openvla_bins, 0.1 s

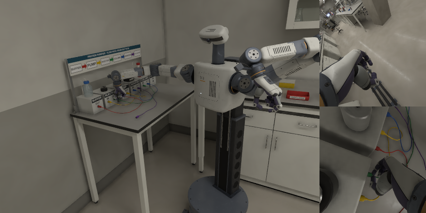R -354 -49 1788, -34 93 14, 62 12 77, 0, tips 15 38 106, 19 53 108, 7 44 66, -10 42 59, -22 41 54. L 413 20 844, -1 95 32, -60 -26 75, 13, tips 17 -27 107, 18 -67 108, 7 -44 74, -10 -40 66, -21 -39 60. Base. Camera 1546, -6 -93 -37

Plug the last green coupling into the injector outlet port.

128 128 128 128 124 128 1 128 129 127 128 128 128 128 128 128 128 128 128 128 128 128 128 128 128 128 128 128 36 128 128 128 128 128 128 128 128 128 128 128 128 128 128 128 128 128 128
